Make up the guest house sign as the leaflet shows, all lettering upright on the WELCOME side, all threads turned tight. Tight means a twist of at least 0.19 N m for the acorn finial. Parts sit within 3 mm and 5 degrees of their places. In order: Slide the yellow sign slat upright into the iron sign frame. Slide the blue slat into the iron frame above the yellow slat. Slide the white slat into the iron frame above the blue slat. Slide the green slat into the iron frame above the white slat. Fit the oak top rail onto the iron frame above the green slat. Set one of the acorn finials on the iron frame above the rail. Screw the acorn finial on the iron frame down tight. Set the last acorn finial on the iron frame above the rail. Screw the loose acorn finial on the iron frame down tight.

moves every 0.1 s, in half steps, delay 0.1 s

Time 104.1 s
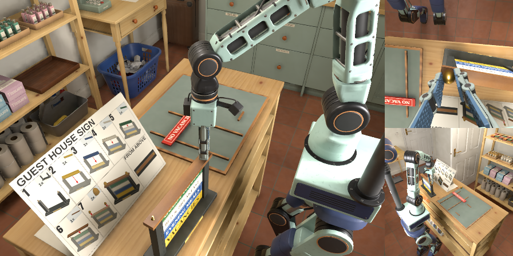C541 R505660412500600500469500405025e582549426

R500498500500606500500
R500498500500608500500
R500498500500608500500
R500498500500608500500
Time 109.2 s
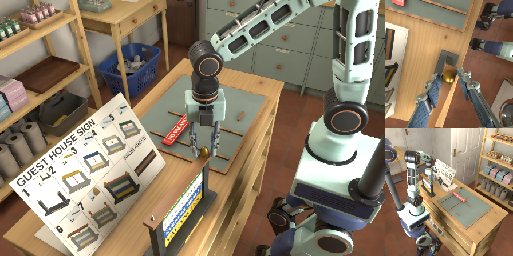C541 R505660412500600500596500526038e582549427

R502500501500446500500
hold
R500500500500498500500
R500500500500500500476
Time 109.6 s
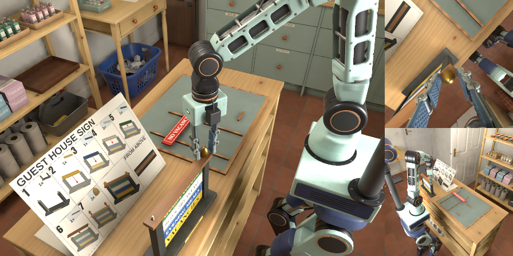C541 R505660412500600500587500549038e582549427

hold
hold
R500500500
hold
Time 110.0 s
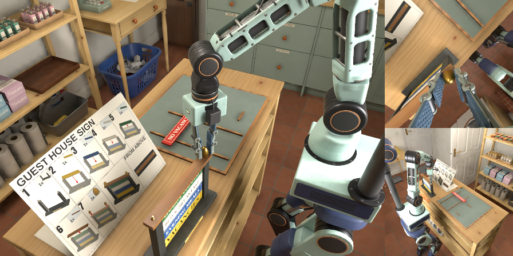C541 R505660412500600500587500549025e582549427

hold
R500500500500514500500
R500500500500554500500
R500500500500590500500
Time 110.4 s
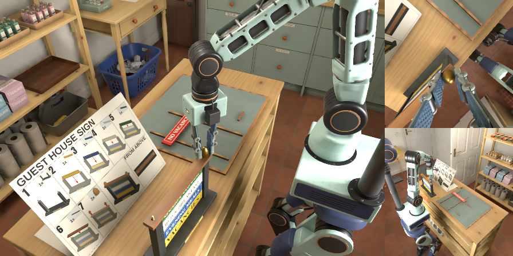C541 R505660412500600500594500533025e582549427

R500500500500606500500
R500500500500608500500
R500500500501608498500
R500500500501608498500
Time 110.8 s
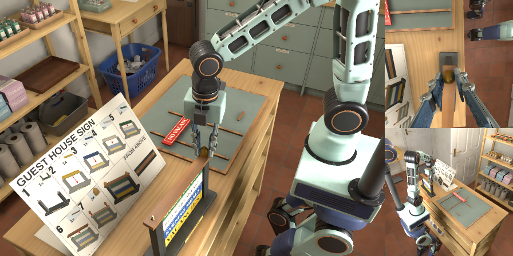C541 R505660412500600500589500455025e582549427

R500500500500608500500
R500500500500608500500
R500500500500608500500
R500498500500608500500
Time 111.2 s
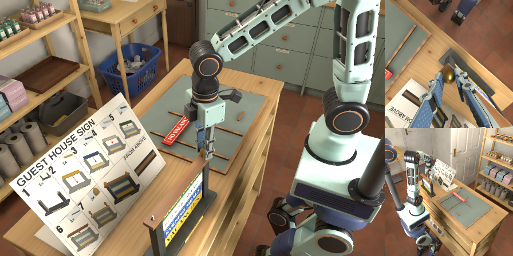C541 R505660412500600500530500405025e582549426

R500498500500608500500
R500498500500608500500
R500498500500608500500
R500498500501608498500
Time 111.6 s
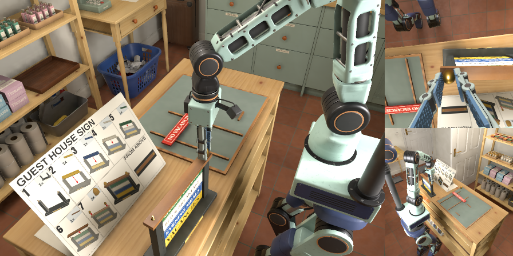C541 R505660412500600500452500412025e582549425

R500498500501608498500
R500498500500608500500
R500498500500608500500
R500498500500608500500
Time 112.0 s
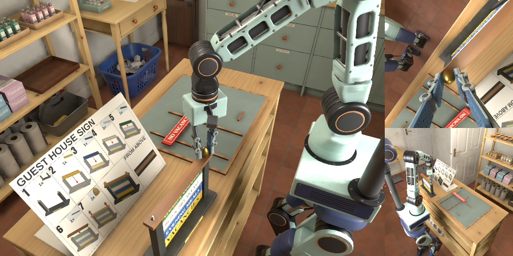C541 R505660412500600500403500475025e582549425

R500498500500608500500
R500498500500608500500
R500498500501608498500
R500498500501608498500
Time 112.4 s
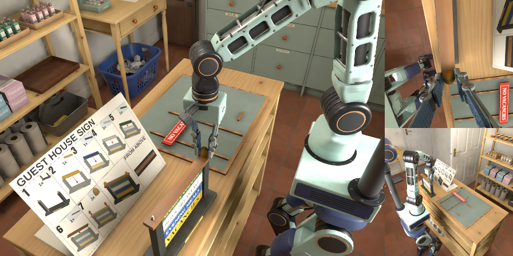C541 R505660412500600500415500553025e582549424

R500498500501606498500
R500498500500596500500
R500498500500554500500
R500498500500518500500
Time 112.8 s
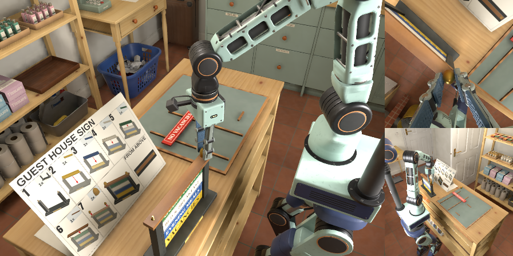C541 R505660412500600500463500593025e582549424

hold
hold
R500498500500500500513
hold
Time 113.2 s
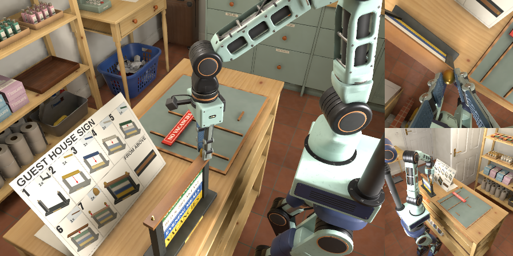C541 R505660412500600500464500593028e582549424

hold
hold
R500502500500486500500
R500502500500446500500
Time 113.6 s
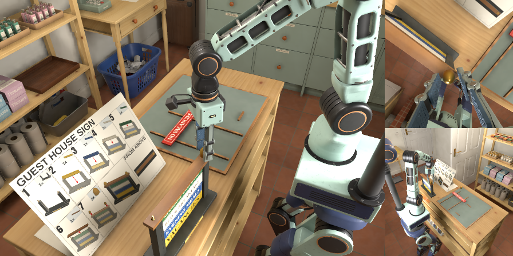C541 R505660412500600500460500592038e582549424

R500502500500410500500
R500500500500396500500
R500500500500392500500
R500500500499392502500
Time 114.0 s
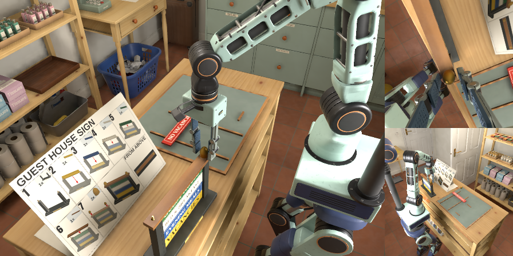C541 R505660412500600500409500542038e582549424

R500500500499390502500
R502500501500392500500
R500500500500392500500
R500500500500394500500
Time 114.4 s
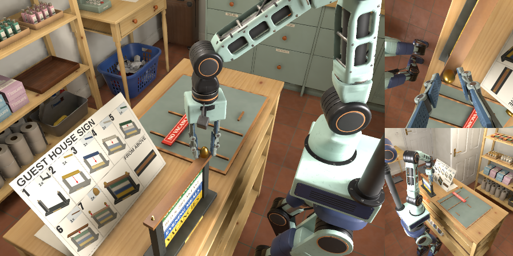C541 R505660412500600500407500463038e582549425

R500500500500392500500
R500500500500392500500
R500500500498392499500
R500500500498392499500
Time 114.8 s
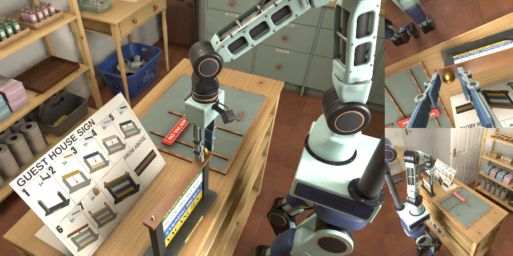C541 R505660412500600500463500407038e582549425

R500500500500392500500
R500500500499392502500
R500500500499394502500
R500500500500392500500
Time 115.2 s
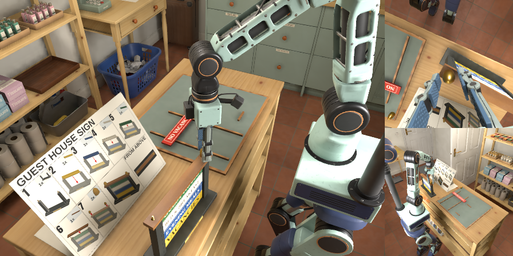C541 R505660412500600500541500409038e582549426

R500500500500392500500
R500500500500394500500
R500500500500392500500
R500500500500392500500
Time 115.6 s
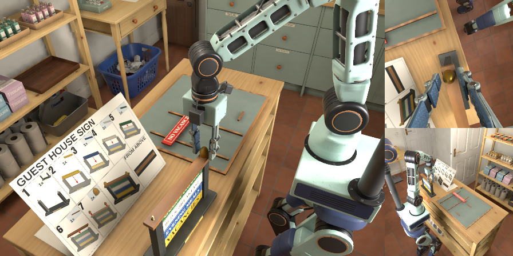C541 R505660412500600500594500466038e581549427

R500500500499392502500
R500500500499392502500
R500500500500404500500
R500500500500446500500
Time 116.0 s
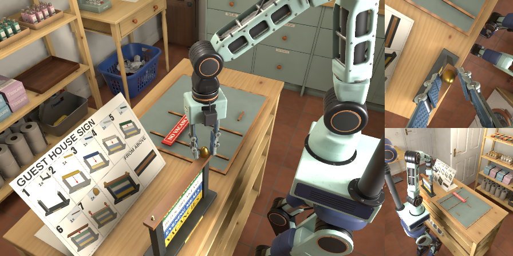C541 R505660412500600500591500542038e581549427

hold
R500500500500498500500
R500500500500500500476
hold
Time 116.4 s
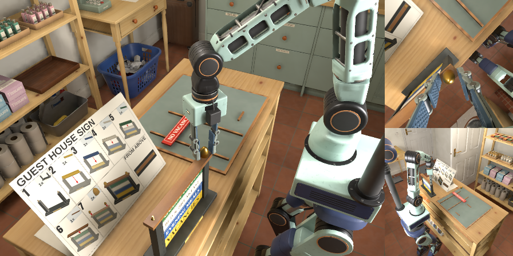C541 R505660412500600500587500549038e581549427

hold
hold
hold
hold
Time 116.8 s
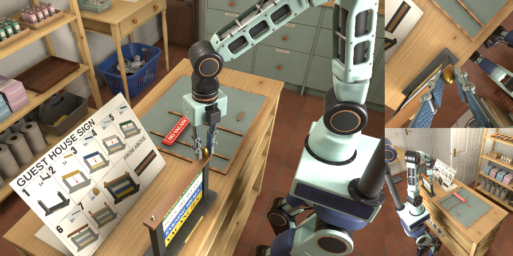C541 R505660412500600500587500549025e582549427

R500500500500514500500
R500500500500554500500
R500500500500590500500
R500500500500604500500
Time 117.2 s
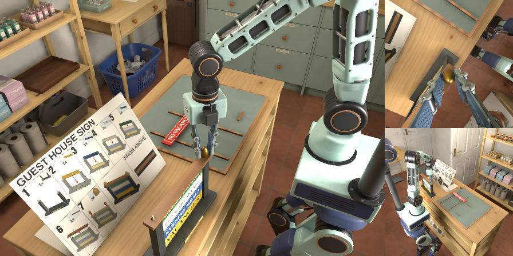C541 R505660412500600500599500514025e582549427

R500500500501608498500
R500500500501608498500
R500500500500608500500
R500500500500608500500
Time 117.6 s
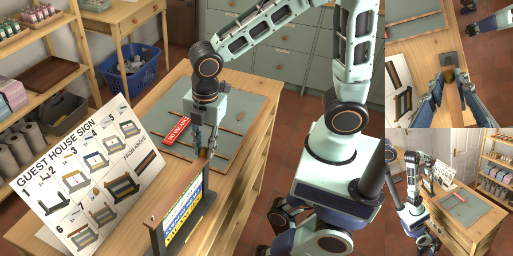C541 R505660412500600500579500439025e582549426

R500500500500608500500
R500500500500608500500
R500500500500608500500
R500500500501610498500
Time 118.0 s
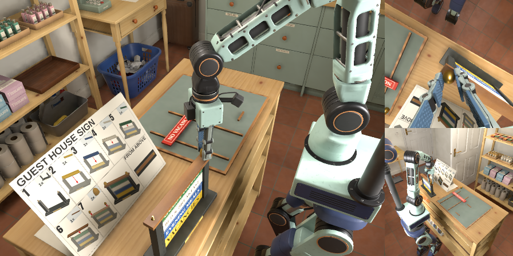C541 R505660412500600500510500401025e582549426

R500498500501610498500
R500498500500608500500
R500498500500608500500
R500498500500608500500
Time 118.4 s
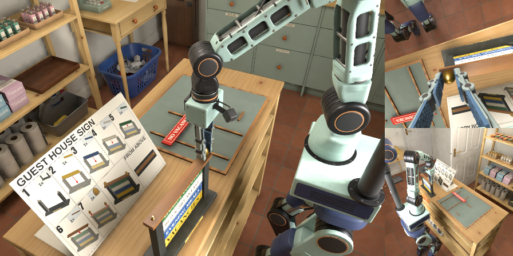C541 R505660412500600500435500424025e582549425

R500498500500608500500
R500498500500608500500
R500498500501608498500
R500498500501608498500
